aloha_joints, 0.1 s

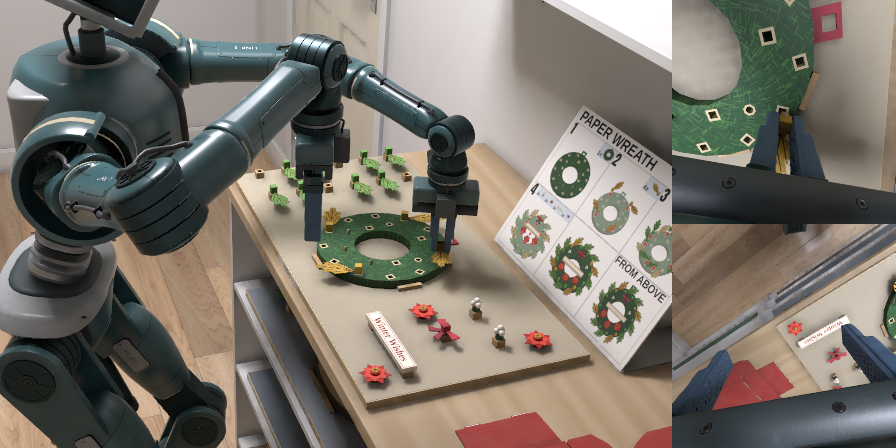R joints 127 57 -97 114 -62 103 -120, 363 -235 1150, 0 0 -100, 0 100 0, 110. L joints 90 13 -102 57 96 -80 -51, 586 93 906, 0 1 -100, 100 -8 0, 12. Torso joints 397. Base. Camera 372 -1370 1778, 2 87 -50, 100 0 3
[1.566, 0.225, -1.783, 0.992, 1.674, -1.394, -0.893, 0.11, 2.214, 0.987, -1.699, 1.997, -1.075, 1.794, -2.099, 1.00, 0.397, 0.000, 0.000, 0.000]

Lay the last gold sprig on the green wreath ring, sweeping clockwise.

[1.562, 0.227, -1.783, 0.991, 1.672, -1.390, -0.895, 0.11, 2.214, 0.988, -1.700, 1.997, -1.076, 1.794, -2.099, 1.00, 0.397, 0.000, 0.000, 0.000]
